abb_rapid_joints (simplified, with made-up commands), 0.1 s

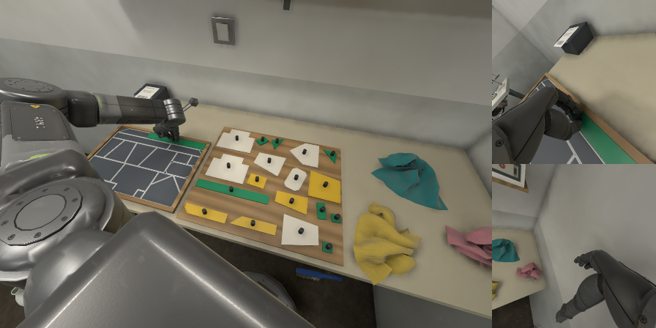R joints 159 58 -104 75 -94 115 -145, 348 -464 623, 0 0 -100, 87 -50 0, 96, tips 15 -12 123, 21 106 124, 4 106 125, -13 107 122, -28 104 102. L joints 84 79 -115 90 48 -68 116, 377 613 29, 4 0 -100, -9 -100 -1, 7, tips 15 -35 124, 24 -59 126, 5 -54 125, -10 -43 56, -22 -42 50. Torso joints 367. Base. Head 33 52. Camera 55 41 602, 51 34 -79, 55 -84 0
T_ROB_R: MoveAbsJ [159.3,58.1,-103.8,75.4,-94.5,115.2,-145.0], v10, fine, tool0;
T_ROB_R: g_MoveTo 96.0;
T_ROB_R: Set_thumb [14.9,-12.0,123.1];
T_ROB_R: Set_index [21.1,105.6,124.2];
T_ROB_R: Set_middle [3.9,106.3,125.3];
T_ROB_R: Set_ring [-12.5,106.7,121.6];
T_ROB_R: Set_little [-28.1,104.4,102.2];
T_ROB_L: MoveAbsJ [83.9,79.2,-115.2,90.1,47.5,-67.8,116.3], v10, fine, tool0;
T_ROB_L: g_MoveTo 7.0;
T_ROB_L: Set_thumb [15.3,-34.8,124.1];
T_ROB_L: Set_index [23.9,-59.3,125.9];
T_ROB_L: Set_middle [5.5,-54.4,125.1];
T_ROB_L: Set_ring [-9.8,-43.1,56.1];
T_ROB_L: Set_little [-21.8,-41.7,50.5];
Set_torso [366.7];
Set_base [0.0,0.0,0.0];
Set_head [33.0,52.0];

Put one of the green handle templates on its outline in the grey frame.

T_ROB_L: MoveAbsJ [83.9,79.3,-115.2,90.1,47.5,-67.7,116.3], v10, fine, tool0;
T_ROB_L: g_MoveTo 10.9;
T_ROB_L: Set_thumb [15.5,-33.5,124.3];
T_ROB_L: Set_index [23.3,-60.8,125.8];
T_ROB_L: Set_middle [5.5,-57.4,125.1];
T_ROB_L: Set_ring [-10.0,-42.6,55.8];
T_ROB_L: Set_little [-21.1,-41.0,51.2];
Set_base [-0.1,-0.2,0.0];
